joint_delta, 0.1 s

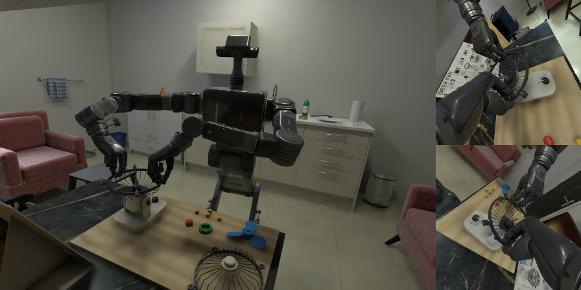R joints 89 66 -90 90 122 -66 -71, 474 -309 924, 8 1 -100, 10 99 2, 1, tips 14 38 124, 23 53 125, 6 53 125, -10 43 56, -22 42 51. L joints 78 9 -76 90 67 -63 4, 459 -138 925, 9 1 -100, -29 96 -1, 0, tips 14 -38 125, 24 -52 126, 5 -52 125, -10 -43 56, -22 -41 51. Torso joints 273. Base. Camera 1086 239 1267, -92 -27 -28, -30 95 6

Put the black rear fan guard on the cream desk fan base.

R497498500499500503498499t502516494i499495498m500494497r500500500l500500500 L499500499500499501499500t501484495i498506498m500504498r500501500l501501501 B500500500
